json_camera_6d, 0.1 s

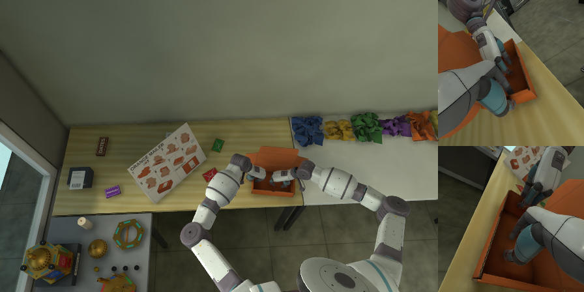R 350 229 1865, 2 49 87, -97 -21 14, 19, tips 22 28 153, 23 82 153, 9 54 92. L 207 200 1837, -10 44 89, -99 2 -12, 0, tips 19 -42 151, 26 -69 150, 9 -55 79. Base. Camera 2578, -1 -47 -88
{"right": {"position": [0.350, 0.229, 1.865], "rotation": [-0.251, 0.848, -0.468, -0.968, -0.211, 0.137], "gripper": 0.019, "thumb": [0.022, 0.028, 0.153], "index": [0.023, 0.082, 0.153], "middle": [0.009, 0.054, 0.092]}, "left": {"position": [0.207, 0.200, 1.837], "rotation": [0.075, 0.896, -0.438, -0.992, 0.024, -0.120], "gripper": 0.000, "thumb": [0.019, -0.042, 0.151], "index": [0.026, -0.069, 0.150], "middle": [0.009, -0.055, 0.079]}, "base": [0.000, 0.000, 0.000]}

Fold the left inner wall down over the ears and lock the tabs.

{"right": {"position": [0.350, 0.237, 1.879], "rotation": [-0.249, 0.847, -0.470, -0.968, -0.211, 0.134], "gripper": 0.022, "thumb": [0.022, 0.029, 0.153], "index": [0.022, 0.087, 0.155], "middle": [0.009, 0.054, 0.091]}, "left": {"position": [0.207, 0.209, 1.850], "rotation": [0.043, 0.894, -0.447, -0.998, 0.021, -0.054], "gripper": 0.000, "thumb": [0.024, -0.065, 0.143], "index": [0.027, -0.058, 0.146], "middle": [0.009, -0.055, 0.079]}, "base": [0.000, 0.000, 0.000]}
